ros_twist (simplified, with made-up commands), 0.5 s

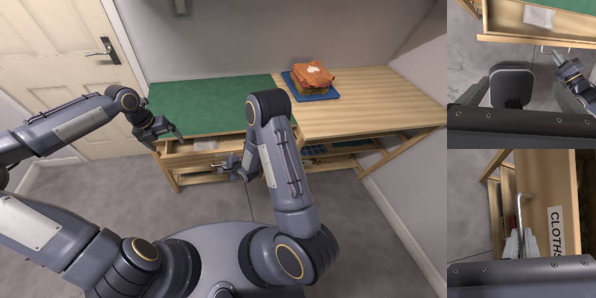R 479 -65 703, 61 36 -70, 75 1 66, 10. L 453 158 945, 1 -28 -96, 2 -96 28, 107. Base. Head -7 54. Camera 44 -8 1452, 58 -7 -81, -12 -99 0

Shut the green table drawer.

right_twist: {linear: {x: 0.084, y: 0.002, z: -0.002}, angular: {x: 0.00, y: 0.00, z: 0.00}}
right_gripper: {position: 0.000}
left_twist: {linear: {x: -0.014, y: 0.008, z: 0.009}, angular: {x: 0.02, y: 0.01, z: 0.01}}
left_gripper: {position: 0.107}
cmd_vel: {linear: {x: 0.000, y: 0.000}, angular: {z: 0.000}}
head: {pan: 0.00, tilt: 0.00}
